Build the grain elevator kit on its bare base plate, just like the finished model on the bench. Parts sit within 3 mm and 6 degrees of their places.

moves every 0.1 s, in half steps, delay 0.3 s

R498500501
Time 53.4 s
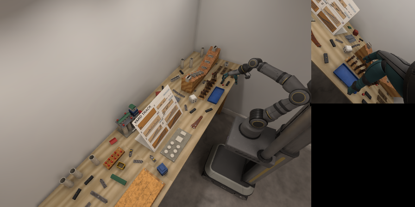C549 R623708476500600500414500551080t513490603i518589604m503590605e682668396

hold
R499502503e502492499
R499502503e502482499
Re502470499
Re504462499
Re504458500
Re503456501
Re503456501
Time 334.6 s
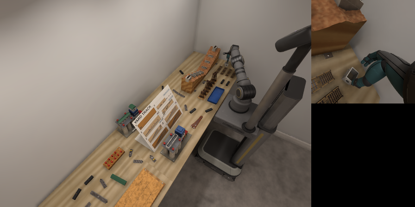C549 R669754610500600500527500596053t513506605i518572605m503572605e642690511

R500546500t500504500i500496500m500495500
R500526500t500504500i500495500m500495500
Rt500504500i500495500m500495500
Rt500504500i500495500m500495500
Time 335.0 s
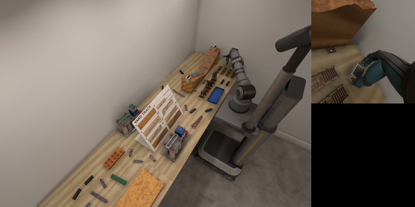C549 R669763610500600500526500596048t513509605i518569606m503569605e643694513

Rt500504500i500495500m500495500
Rt500504500i500494500m500494500
Rt500501500i500499500m500499500
Rt500505499i500498499m500499499
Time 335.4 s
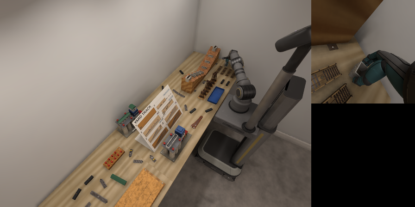C549 R669766610500600500526500596038t513513605i518564606m503564606e643695513

R500496500t500510499i500496499m500498499
R498482501t500512498i500493499m500497499
R498466501m500496499
R497452499t501512498i499492499m500495499
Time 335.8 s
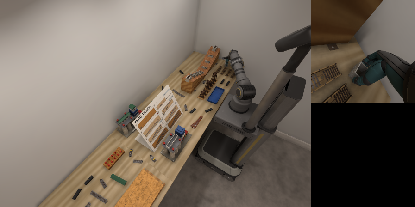C549 R669766610500600500526500596037t513513605i518562605m503562605e643695513

R499452498
R500464500
hold
hold
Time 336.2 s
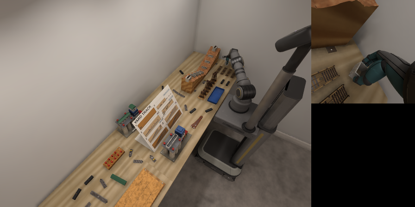C549 R669760610500600500526500596035t513514604i518562606m503562605e643691512

hold
hold
R484486487500496500500
R465472470500492500500
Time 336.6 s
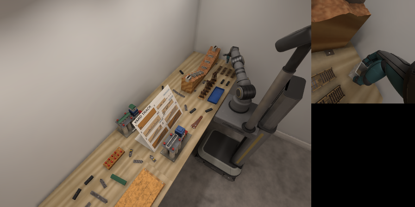C549 R670757610500600500526500596035t513514604i517562606m503562605e643690511

R440448448500486500500
R423434431500480500500
R409422417498476501500
R402416409498474501500
R396412407497474499500
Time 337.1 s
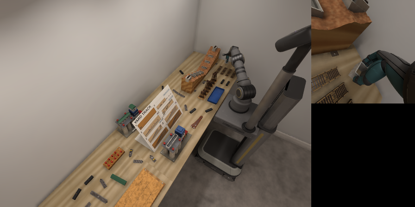C549 R663751605500600501521499598035t513514604i517562606m503562605e638678505

R395412407497474499500
R395412407498474501500
R396414405498474501500
R392422402498476501500
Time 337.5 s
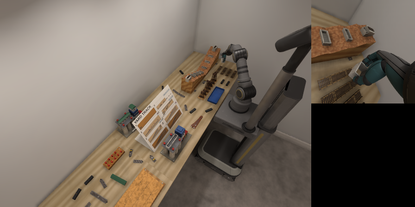C549 R646737589500600501506499600035t513514604i517562606m503562605e633660489

R389432399498476501500
R386446396498478501500t499511498i500492498
R384460392498480501500
R384476390497482499500
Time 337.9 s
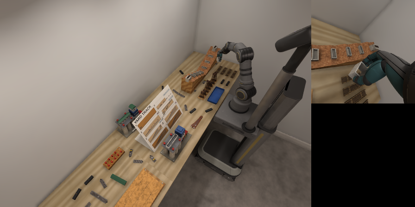C549 R628723573500600501491499600035t513514604i517562606m503562605e633650471

R381488389498482501500
R381496389498484501500
R380498387498484501500
R382500386500484500500t502512499
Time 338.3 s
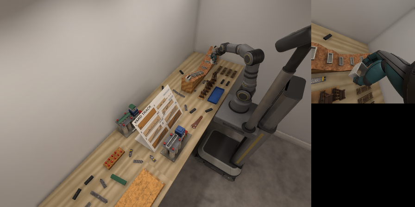C549 R608717554500600500479500598035t512513604i517561605m503562605e641646457

R380500387500484500500
R380500387500484500500
R381500389498484501500
R381500389498484501500
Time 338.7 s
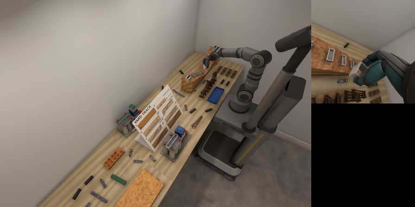C549 R587716534500600500469500595035t512513604i517561605m503562605e645646452

R381500389498484501500
R381500389498484501500
R382500386498484501500
R387500382498484501500
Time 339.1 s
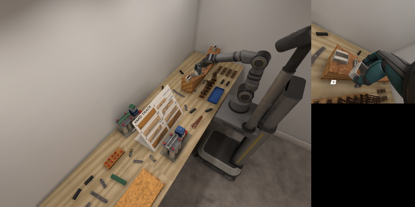C549 R566716515500600500460500592035t513513605i517561605m503562605e641646452

R396500377498482501500
R409500367499482503500
R426500359501480502500
R445500350501480502500
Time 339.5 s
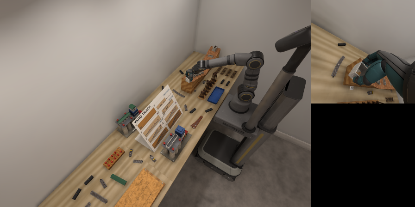C549 R546716494500600500452500588035t513513605i517561605m503562605e632647452

R460500344500480500500
R472498342498480501500
R479498341498480501500
R481500341498480501500
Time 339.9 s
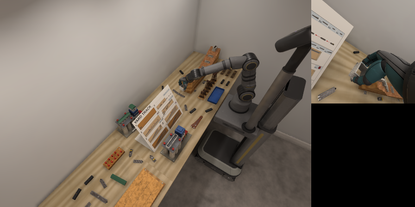C549 R533716469499600500442500581035t513513605i517561605m503562605e626648450

R482500338498480501500
R480500339500480500500e459520458
R481498341500480500500
R481500341500480500500
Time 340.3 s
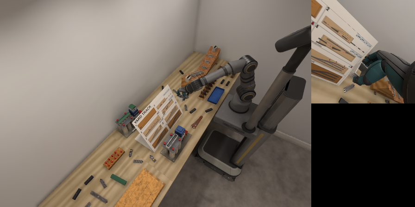C549 R529716441499600499433500574035t513513605i517561605m503562605e621650445

R482500340498480501500
R482502344498480501500
R484508356498482501500
R489526402498488501500
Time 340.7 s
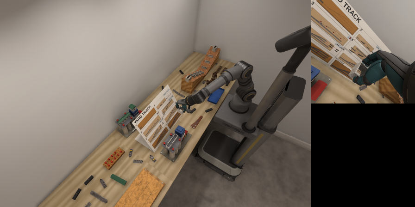C549 R525716413500600500424500566035t513513605i517561605m503562605e612655436

R495540453
R498534490
hold
hold
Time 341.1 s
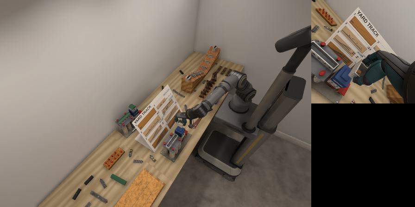C549 R523719390500600499419500558035t513513605i517561605m503562605e605663428

hold
R501500504
hold
hold
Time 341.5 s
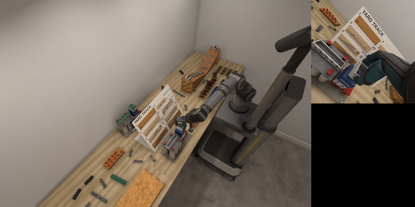C549 R523723389499600499418500558035t513513605i517561605m503562605e605663428

R498502505501500497500
R495506508503500497500
R495510508
R496512506
R500514504
R499516503
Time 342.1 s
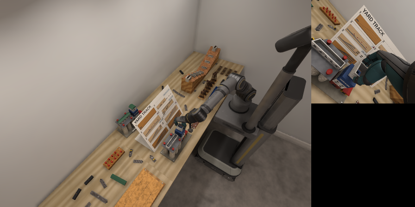C549 R522724390501600500418501558035t513513605i517561605m503562605e604664427

R501518502
R501516502
R501510502
hold
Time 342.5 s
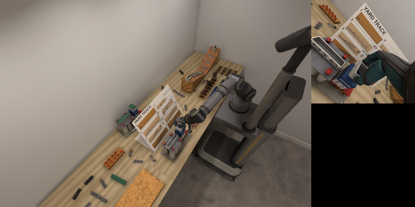C549 R522726390501600500418501558035t513513605i517561605m503562605e604664427

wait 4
R501500504
R502500506
hold
R501500504
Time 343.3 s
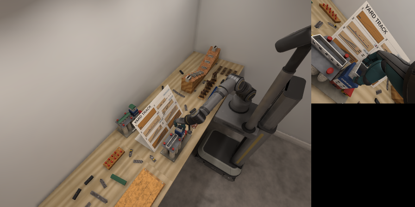C549 R522728390501600500418501558035t513513605i517561605m503562605e604664427

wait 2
Rt500506499i500497499m500498499
Rt500499500i500499500m500499500
Ri500501500m500501500
Rt500499500i500502500m500502500
Rt500498500i500502500m500503500
Rt500497500i500503500m500503500
Rt500495500i500507500m500507500
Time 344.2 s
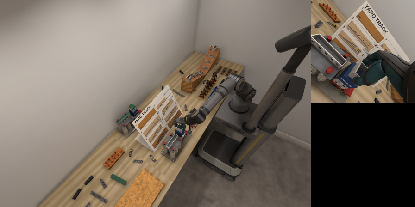C549 R522728391501600500418501558039t513511605i518563605m503563605e604664427

Rt500497500
hold
hold
R501488504
R501472504t500501500m501500500
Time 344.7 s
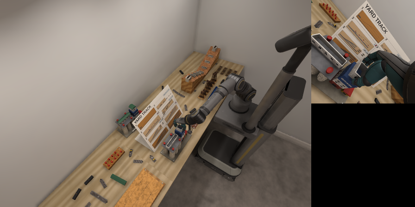C549 R522728391501600500418501558049t513507605i518570605m503570605e604664427

R501456504
R500450504
R500456504
hold
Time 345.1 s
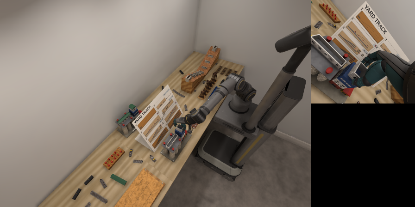C549 R522726391501600500418501558050t513508605i518570605m503570605e604663428

hold
hold
hold
Rt500499500i500501501
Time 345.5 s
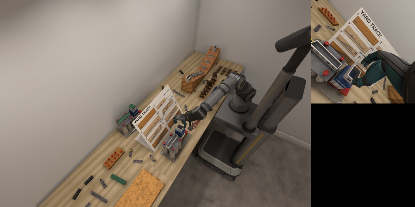C549 R522719391501600500418501558049t513508605i518570605m504570605e605663428

Rt500495500i499506501m500490496
Rt500489500i497512500m500475484
R501498502t500484499i496515499m501469468
Rt500486498i496512498m501477466
Ri498507498m501490476
Rt500496499
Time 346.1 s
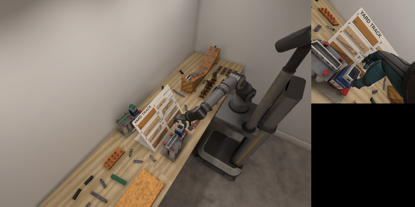C549 R522719391501600500418501558053t513498605i515582606m504546590e605663428

Rm501499495
Rm500500496
Rt500511501i500495500m500500497
Rt500512501i499490500
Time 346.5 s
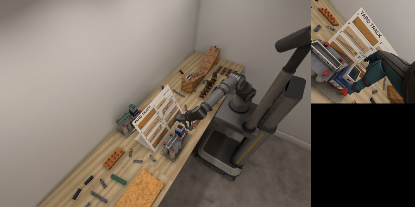C549 R522719391501600500418501558059t513489603i513586605m505536565e605663428

Rt500512501i500490500
Rt500502501i500500499
Rt500508500i500496500m500500498
Rt500503500i500498500m501500500
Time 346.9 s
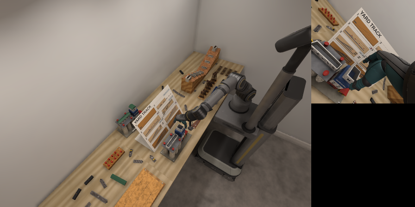C549 R522719391501600500418501558043t513501604i513576606m505536563e605663428

Ri500496500m500500499
Rt500505500i500493500m500500498
Rt500499500i500501500m500500501
Rt500503500i500497500m500500501
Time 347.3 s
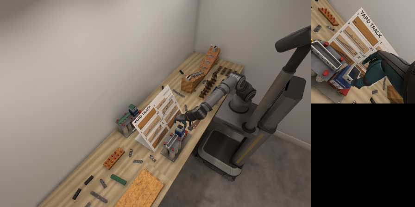C549 R522719391501600500418501558037t513505605i513573606m505536562e605663428

Rt500497499i500504499
hold
hold
Rt500499500i500501500
hold
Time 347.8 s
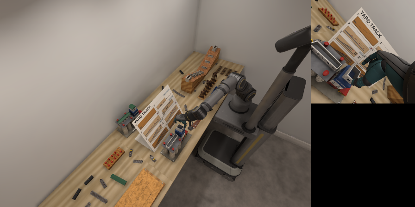C549 R522719391501600500418501558035t513506605i513572605m505536562e605663428

hold
R493492522496500501500
R485484544495498504500
R477474569493498505500
R473468583491498505500
R467464600489500506500
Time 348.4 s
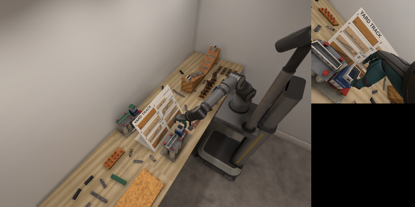C549 R522719392501600499418501558038t513504604i513574605m505536562e606661430

R464460614488500509500
R461456624488498509500
R460454626488498509500
R460454626488498509500
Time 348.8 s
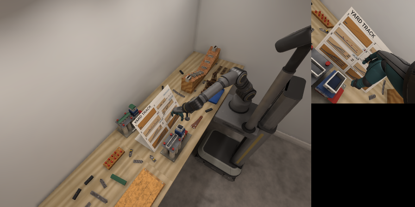C549 R517713407497600494418501557038t513504604i513574605m505536562e609657438

R458456627488498509500
R458456627486498509500
R459456629486498509500
R461456628486500509500
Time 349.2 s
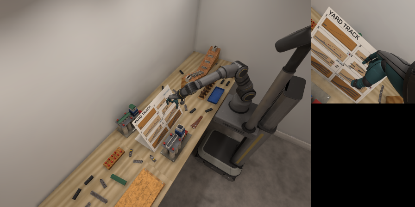C549 R509706428492599487417501556038t513504604i513574605m505536562e611654446

R460456626488500509500
R455464626485500510500
R451478625479502512500
R440512614470508518500
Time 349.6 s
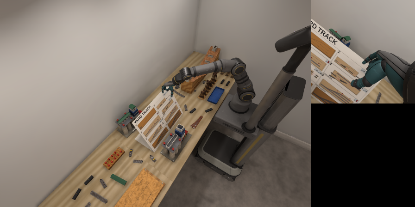C549 R502698449487597479417501555038t513504604i513574605m505536562e609656454

R433544600462514523500
R427572585456518525500
R428584576455518528500
R437596571457518529500
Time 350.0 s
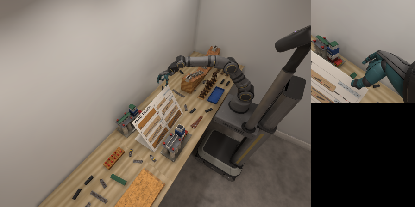C549 R493696470479592467418502557038t513504604i513574605m505536562e602663464

R448604567461518527500
R475614559474514521500
R502620551486510514500
R527624543496506506500
